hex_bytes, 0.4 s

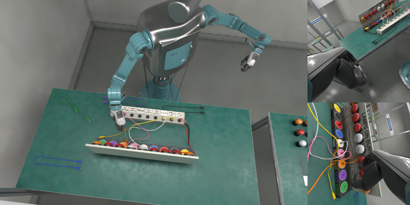R -183 1093 341, -35 92 -19, 50 1 -86, 10, tips 17 29 106, 18 64 108, 7 43 74. L 660 1105 786, -26 97 4, 18 0 98, 10, tips 17 -29 106, 17 -65 108, 6 -43 74. Base. Camera 1293, 3 91 41, 100 -3 0

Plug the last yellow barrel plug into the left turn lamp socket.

6F86A9B2D7E6B4E823E5B800800800800800800800800800800800800800800800E4E800800800800800800800800800800800800
